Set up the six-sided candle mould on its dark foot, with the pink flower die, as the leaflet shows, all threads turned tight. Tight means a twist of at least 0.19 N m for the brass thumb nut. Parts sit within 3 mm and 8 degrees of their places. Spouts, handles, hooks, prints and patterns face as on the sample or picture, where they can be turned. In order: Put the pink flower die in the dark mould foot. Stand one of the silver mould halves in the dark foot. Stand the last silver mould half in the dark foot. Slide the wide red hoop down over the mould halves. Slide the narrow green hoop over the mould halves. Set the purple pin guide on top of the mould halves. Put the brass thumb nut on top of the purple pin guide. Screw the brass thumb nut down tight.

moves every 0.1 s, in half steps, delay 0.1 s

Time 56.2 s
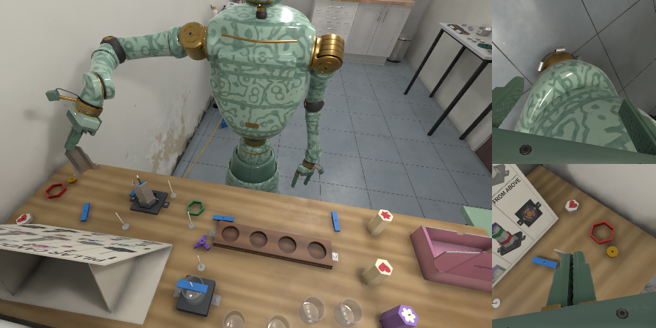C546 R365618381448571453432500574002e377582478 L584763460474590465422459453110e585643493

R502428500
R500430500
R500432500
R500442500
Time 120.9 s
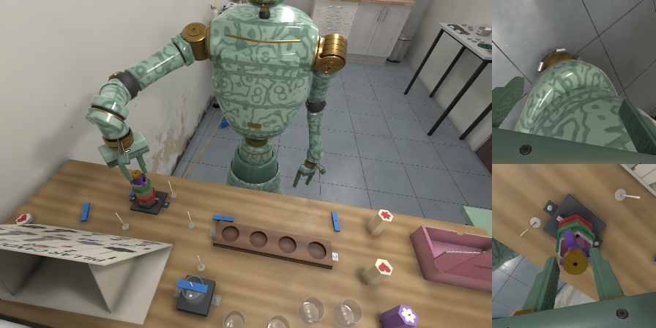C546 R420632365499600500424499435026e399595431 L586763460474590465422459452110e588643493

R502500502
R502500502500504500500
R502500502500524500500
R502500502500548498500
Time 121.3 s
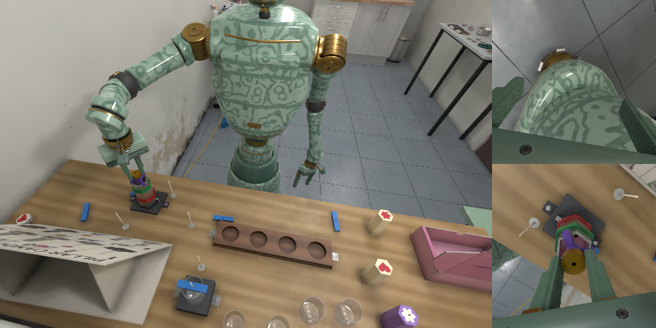C546 R420632365499600500420499440026e398594431 L586763460474590465422459452110e588643493

R502500502500576498500
R502500502500598500500
R502500502500610500500
R502500502498612500500
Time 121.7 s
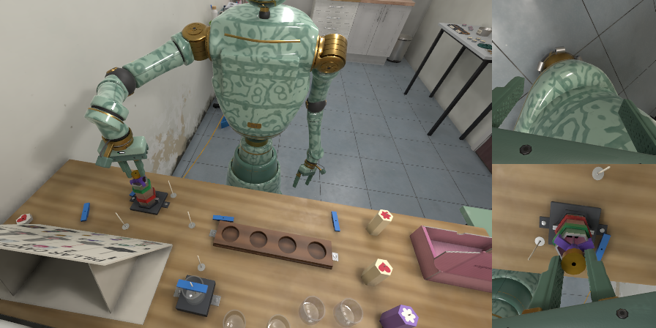C546 R420632365499600501400499493026e397592432 L586763460474590465422459452110e588643493

R500500502498610500500
R500498502498612500500
R500498502500610500500
R500498502500612500500
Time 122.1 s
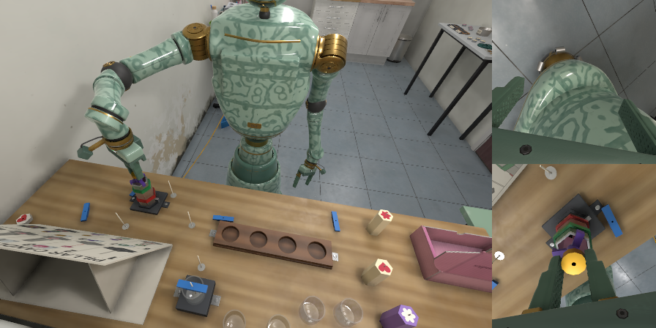C546 R420632365499600501435499576026e396586432 L586763460474590465422459452110e588643493

R500498502498610500500
R500498502498612500500
R500498502500610500500
R500498502498612500500
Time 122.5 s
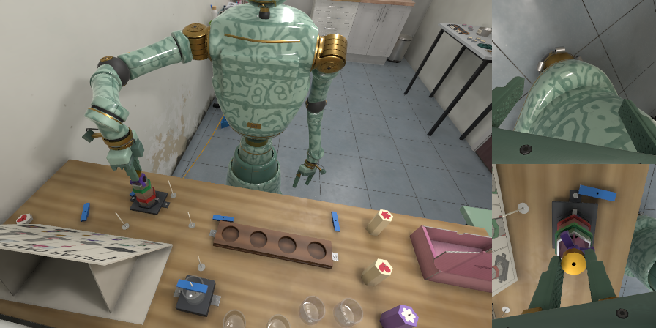C546 R420632365499600501510499599026e395582432 L586763460474590465422459452110e588643493

R500498502498612500500
R500498502498612500500
R500498502498612500500
R500498504498610500500
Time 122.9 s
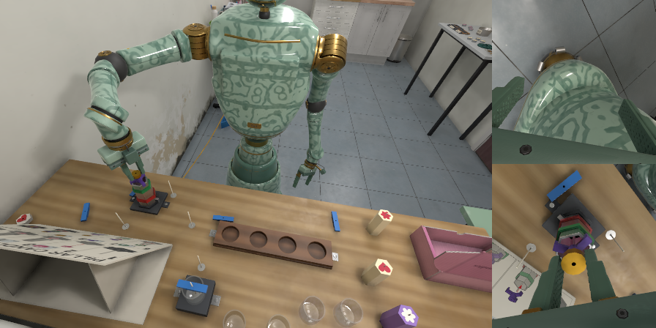C546 R420632365500600501580500560026e395578432 L586763460474590465422459452110e588643493

R500498504498612500500
R500498504498612500500
R500498504500612500500
R502498504500612500500
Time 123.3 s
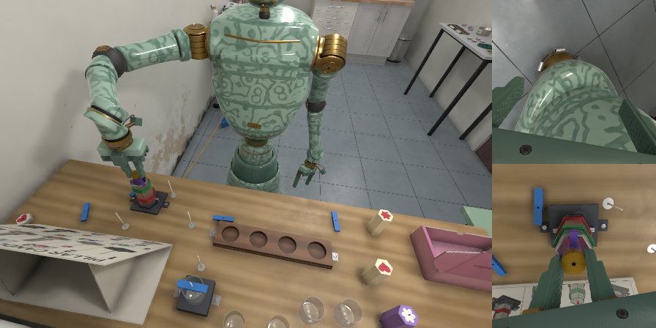C546 R420632365500600500598500482026e394574432 L586763460474590465422459452110e588643493

R502498504500612500500
R502498504500612500500
R502498504500610500500
R502498504500610500500
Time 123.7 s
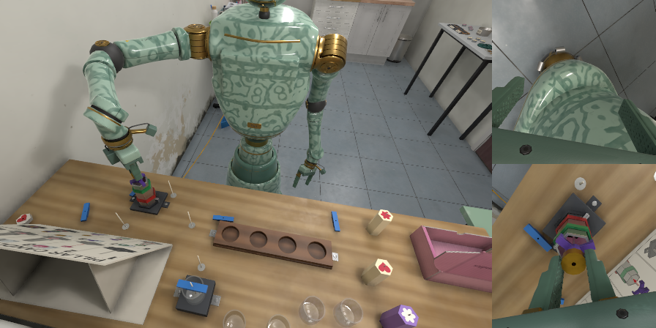C546 R420632365500600500553500415026e395571432 L586763460474590465422459452110e588643493

R502498502500610500500e504472498
R502498502500606500500
R502498502500590500500
R502498502500566500500
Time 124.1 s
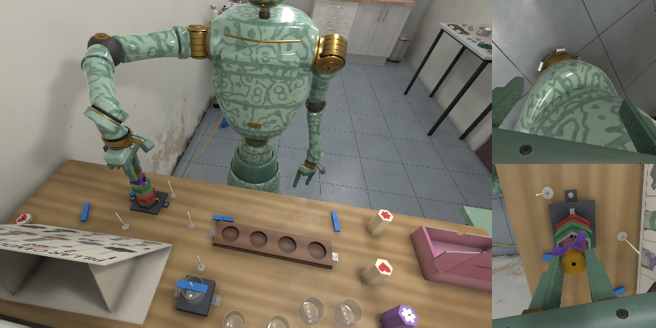C546 R420633365499600500481500402026e395566432 L586763460474590465422459452110e588643493

R502498502500536500500
hold
hold
R502498502500500500512
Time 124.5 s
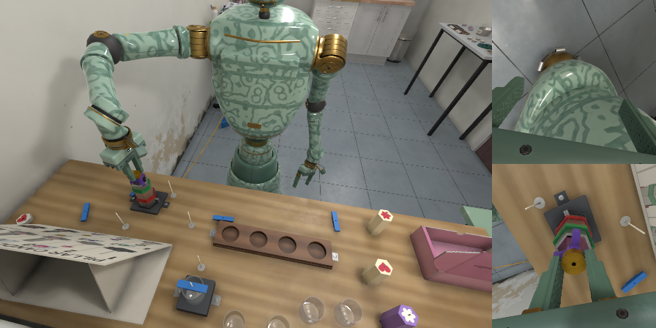C546 R420633365499600500466500406026e395565432 L586763460474590465422459452110e588643493

hold
hold
hold
R500500500500496500500
R500498500500476500500
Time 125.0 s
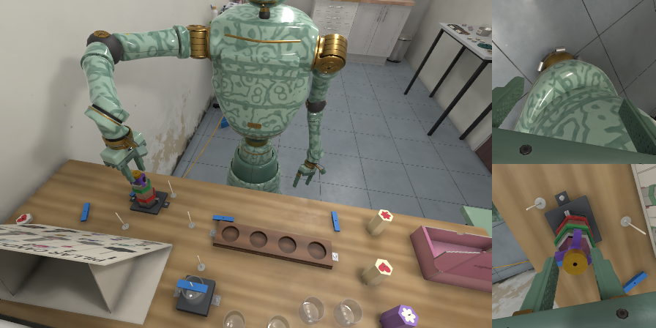C546 R420632365499600500466500406038e395565432 L586763460474590465422459452110e588643493

R500498500500452500500
R500500500500426500500
R500500500500404500500
R500500500500392500500
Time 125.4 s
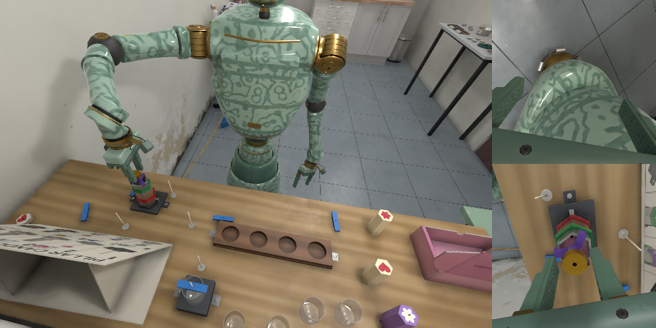C546 R420632365499600500508501400038e395568432 L586763460474590465422459452110e588643493

R500498502500390500500
R500500502500392500500
R500500500500392502500
R500500500500390502500
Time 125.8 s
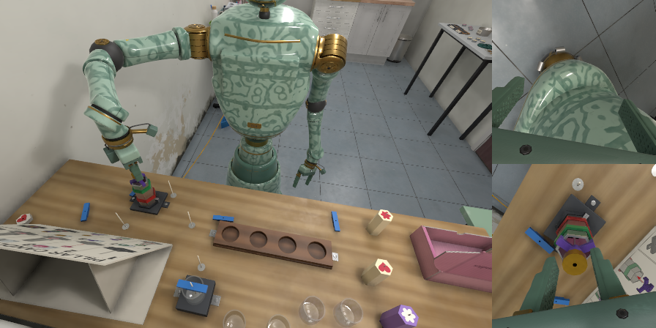C546 R420632365500600500572500430038e394571432 L586763460474590465422459452110e588643493

R502498500500390500500
R500500500502390500500
R500500500502392500500
R502500500500390500500
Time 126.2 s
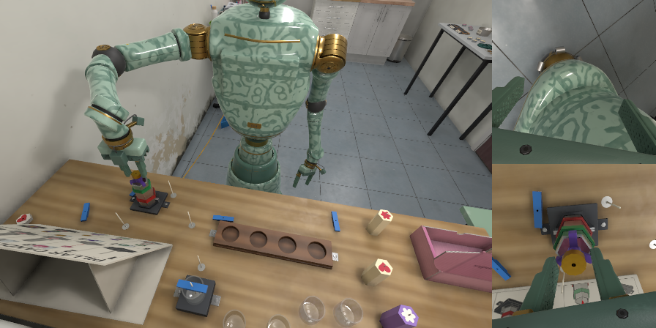C546 R420632365499600501599500516038e394576432 L586763460474590465422459452110e588643493

R500498502500390500500
R500500502500392502500
R500500500500390500500
R500500500500390500500
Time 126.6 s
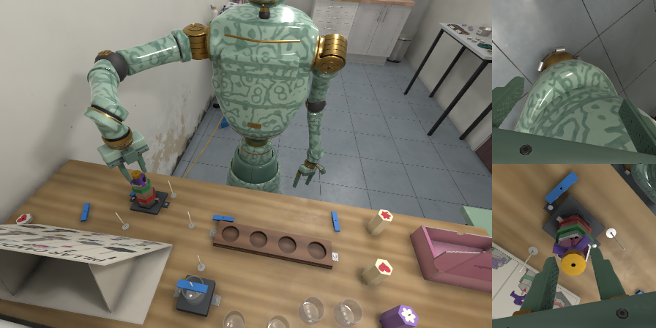C546 R420632365499600501564500577038e395579432 L586763460474590465422459452110e588643493

R500500502500392500500
R500500502500390500500
R500498500500392500500
R500498500500390500500
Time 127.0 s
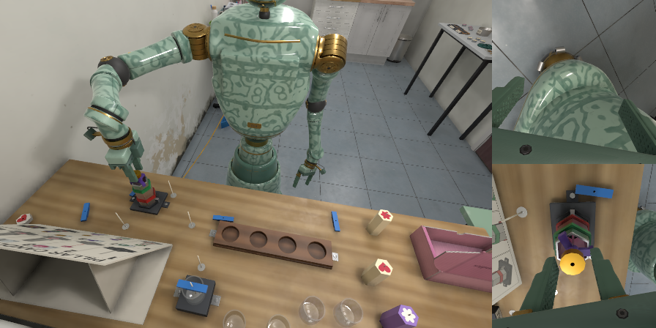C546 R420632365500600501487499599038e395584432 L586763460474590465422459452110e588643493

R500500500500390500500
R500500500500390500500
R500500500500390500500
R502500500500390500500
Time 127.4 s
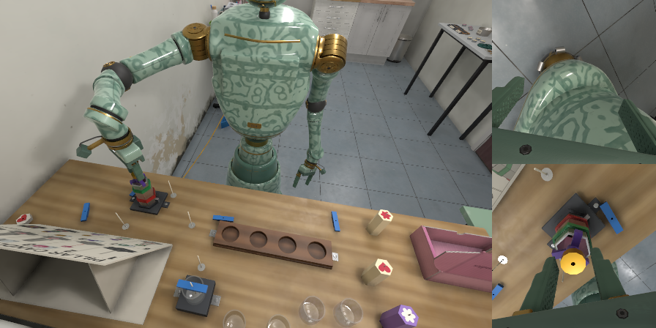C546 R420632365500600501413499549038e396589432 L586763460474590465422459452110e588643493

R500500502498392500500
R500498502498392500500
R500500502500396500500
R502500500502412500500
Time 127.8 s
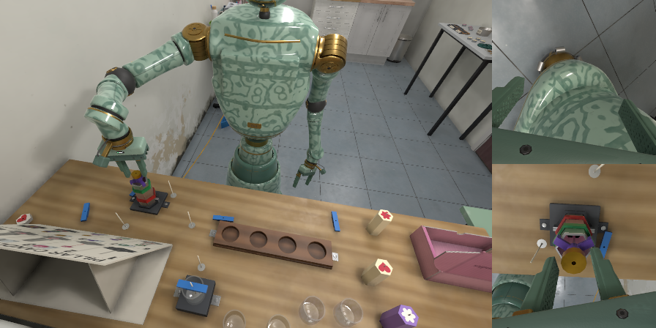C546 R420632365500600500405500470038e398593432 L586763460474590465422459452110e588643493

R500500500500438500500
R500500500500466500500
hold
R500498500
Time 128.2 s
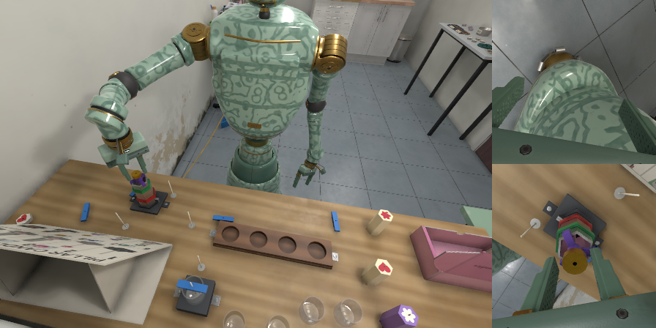C546 R420632365500600500423500436038e398595432 L586763460474590465422459452110e588643493

hold
R500498500500500500479
hold
hold
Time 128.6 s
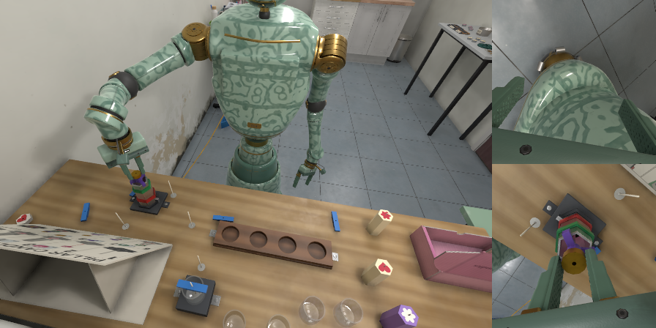C546 R420632365499600501423500436026e398595431 L586763460474590465422459452110e588643493

hold
R502500502500504500500
R502500502500522500500
R502500502500548500500
R502500502500576500500
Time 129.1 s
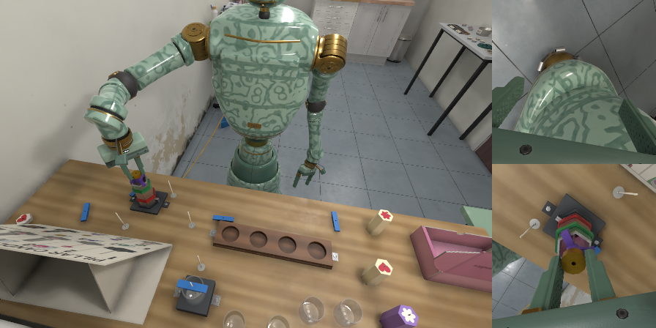C546 R420632365499600501416500445026e398593432 L586763460474590465422459452110e588643493

R502500502500598500500
R502500500498608500500
R502498500498610500500
R500498500500612500500
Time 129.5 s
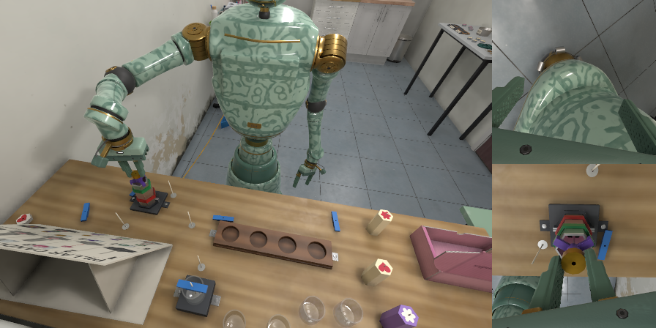C546 R420632365500600501400500504026e397590432 L586763460474590465422459452110e588643493

R500498500500612500500
R500498500500610500500
R500498500500610500500
R500498502500610500500
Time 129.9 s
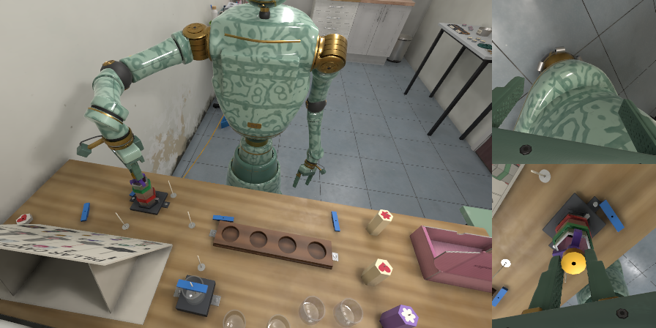C546 R420632365500600500444499583026e395585432 L586763460474590465422459452110e588643493

R500498502500610500500
R500498502500610500500
R500498502500610500500
R500498502500612500500
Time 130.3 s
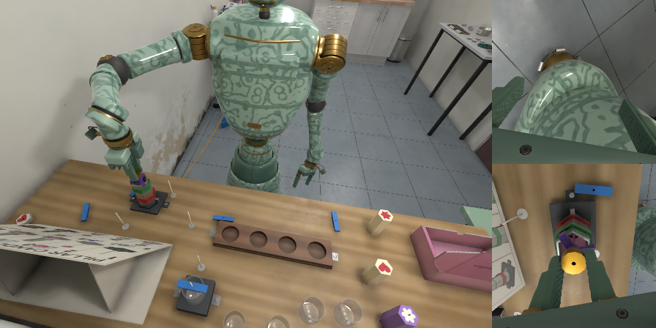C546 R420632365500600500512500599026e395582432 L586763460474590465422459452110e588643493

R500498502500610500500
R500498504500608500500
R500498504500608500500
R500498504500608500500
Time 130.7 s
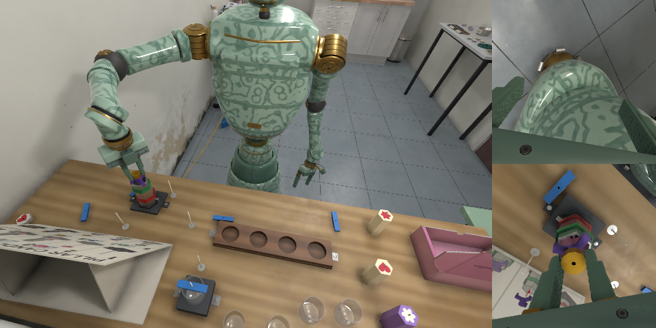C546 R420632365500600500582500558026e395578432 L586763460474590465422459452110e588643493

R500498504500608500500
R500498504500610500500
R502498504500612500500
R502498504500608500500
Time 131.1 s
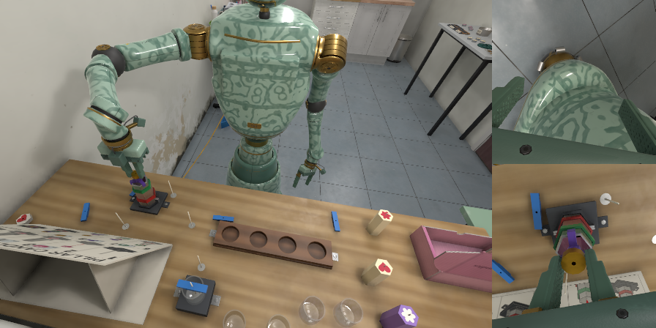C546 R420632365500600501598500479026e394574432 L586763460474590465422459452110e588643493

R502498504500610500500
R502498504500610500500
R502498504500610500500
R504498504500608500500
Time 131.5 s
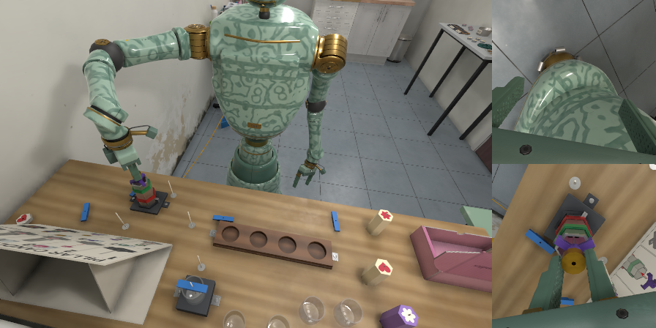C546 R420632365500600501551501414026e395570432 L586763460474590465422459452110e588643493

R504498502500604500500
R504498502500586500500
R504498502500564500500e502480502
R504498502500534500500
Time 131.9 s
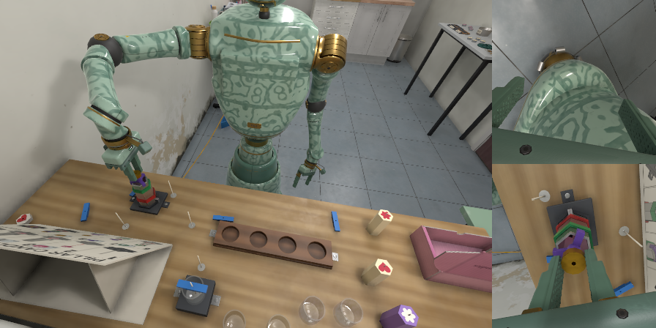C546 R420633365500600501478500402026e395567432 L586763460474590465422459452110e588643493

hold
hold
R504498502500498500512
hold
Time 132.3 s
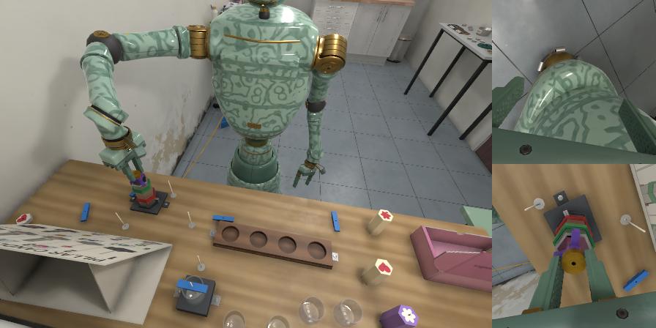C546 R420633365500600501463500407028e396565432 L586763460474590465422459452110e588643493

R502498500
hold
R500500500500496500500
R500500502500476500500
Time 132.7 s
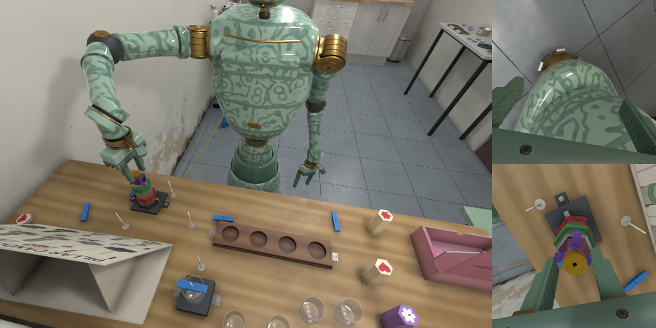C546 R420632365500600501464500407038e396565432 L586763460474590465422459452110e588643493

R500498502500452500500
R500498500500424500500
R500500500500402500500
R500500500500392500500
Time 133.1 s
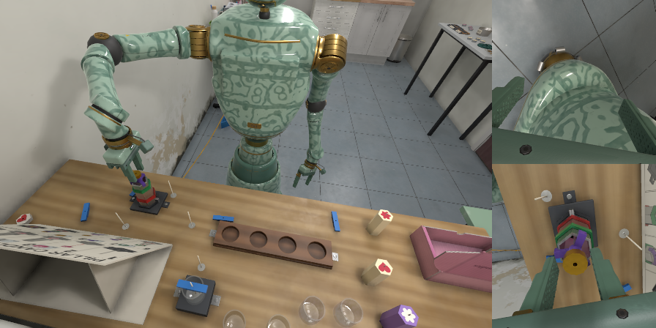C546 R420632365500600501508501400038e395568432 L586763460474590465422459452110e588643493

R500500500500392500500
R500500500500390502500
R500500502500390502500
R500498502500390500500
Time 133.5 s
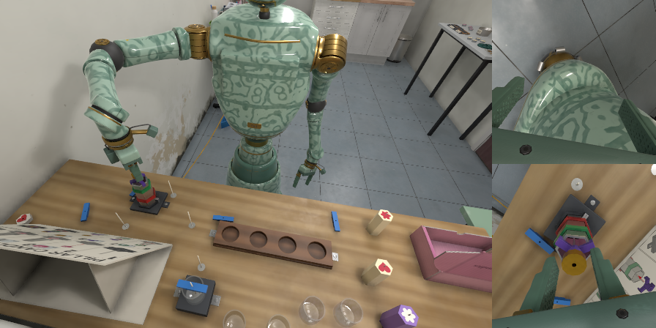C546 R420632365499600500578501438038e394572432 L586763460474590465422459452110e588643493

R500498500500392500500
R500500500500390500500
R500500500502390500500
R500500500500390502500
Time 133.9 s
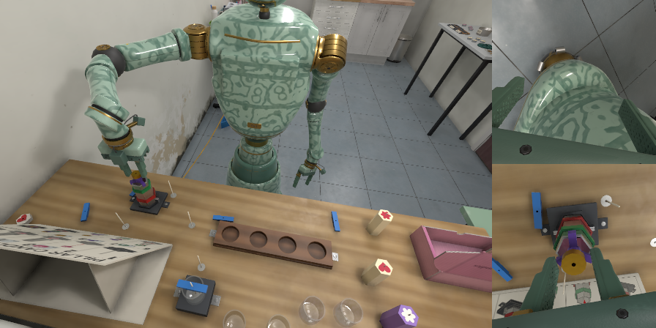C546 R420632365500600500600500503038e394575432 L586763460474590465422459452110e588643493

R500500500500390500500
R500500502500390500500
R500500502500390500500
R500498500500392502500
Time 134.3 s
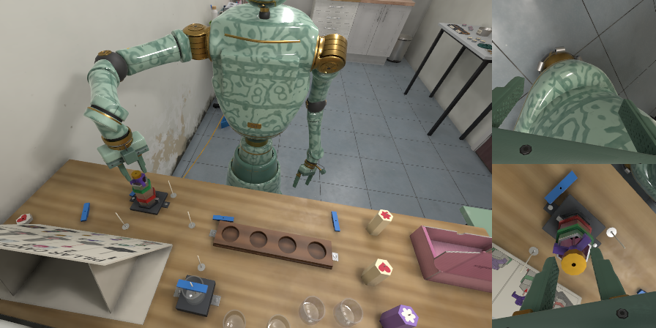C546 R420632365500600500565500576038e394579433 L586763460474590465422459452110e588643493

R502498500500390502500
R502500500500390500500
R500500500500392500500
R498500502500392500500
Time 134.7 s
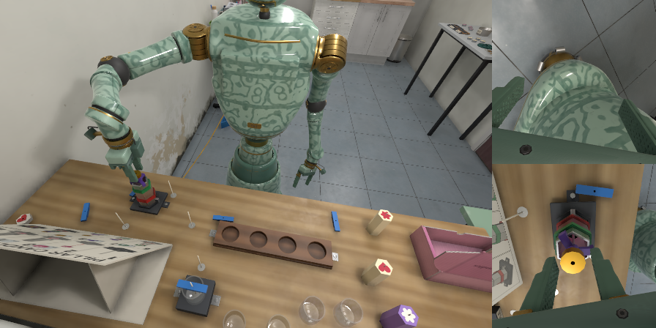C546 R420632365500600500478500598038e395584432 L586763460474590465422459452110e588643493

R500500502500390500500
R500500500500390502500
R500500500500390502500
R500500500500392500500
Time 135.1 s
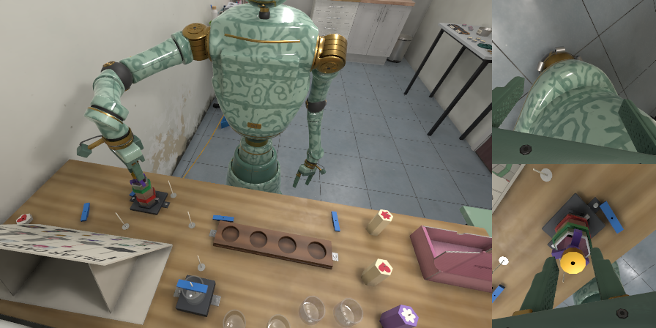C546 R420632365499600500419499559038e396588432 L586763460474590465422459452110e588643493

R500498500500390500500
R500498502500392500500
R502500502500396500500
R502500500500414500500
